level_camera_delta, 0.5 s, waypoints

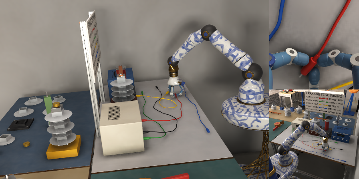R 208 788 1957, 0 100 0, -100 0 -6, 15, tips 0 -17 132, 11 7 132, -13 8 132. Base. Camera 787, -3 34 94, 100 9 0

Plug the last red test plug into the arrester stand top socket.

R500486500500500500485t500517490i481489484m519489485 B500500500
